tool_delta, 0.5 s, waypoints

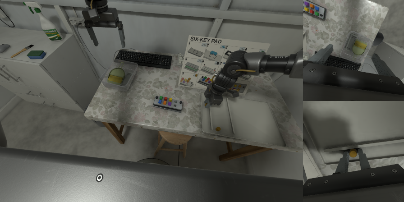R 329 580 371, 0 100 0, -11 0 -99, 27. L -181 277 487, 0 100 0, -100 0 10, 110. Base. Camera 602, 0 83 56, 100 0 0

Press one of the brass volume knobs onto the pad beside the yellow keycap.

R500500500500500500473 B500500500
